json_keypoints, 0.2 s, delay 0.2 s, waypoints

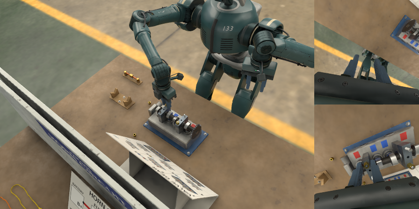R 493 -12 141, -1 0 -100, 16 99 0, 22. L 329 318 313, 1 -1 -100, 31 -95 2, 40. Base. Camera 1056 628 1141, -41 -51 -76, -66 73 -14
{"right": {"points": [493.8, -12.3, 261.0, 489.4, -32.5, 140.9, 496.1, 9.1, 141.1]}, "left": {"points": [327.5, 320.2, 432.8, 337.9, 289.8, 313.4, 319.5, 347.1, 312.4]}, "base": [0.0, 0.0, 0.000]}

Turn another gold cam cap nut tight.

{"right": {"points": [494.0, -12.6, 260.7, 506.8, -27.8, 140.5, 479.2, 3.9, 140.9]}, "left": {"points": [326.9, 319.8, 433.0, 337.4, 289.5, 313.5, 319.9, 347.1, 312.6]}, "base": [-0.5, 0.4, 0.000]}
